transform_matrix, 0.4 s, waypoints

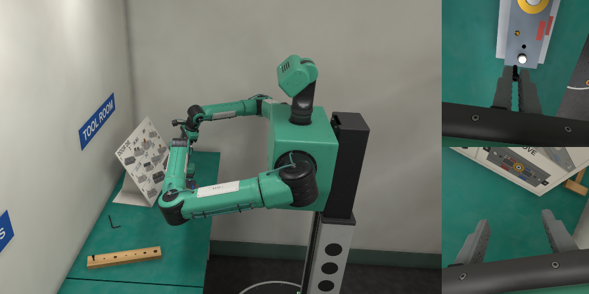R 549 -484 153, 33 -16 -93, 50 -80 32, 65. L 502 -131 126, -1 0 -100, -100 2 1, 8. Base. Camera 247 1253 1071, 6 -88 -46, -100 -8 3
right matrix: 0.797 0.504 0.333 0.549 0.575 -0.801 -0.164 -0.484 0.184 0.322 -0.929 0.153; gripper: 0.065
left matrix: -0.020 -1.000 -0.006 0.502 -1.000 0.020 0.000 -0.131 0.000 0.006 -1.000 0.126; gripper: 0.008
base: 0.000 0.000 0.000

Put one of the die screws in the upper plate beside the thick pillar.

right matrix: 0.797 0.504 0.333 0.549 0.575 -0.802 -0.163 -0.484 0.185 0.322 -0.929 0.154
left matrix: 0.014 -1.000 0.002 0.488 -1.000 -0.014 -0.004 -0.151 0.004 -0.002 -1.000 0.101; gripper: 0.000
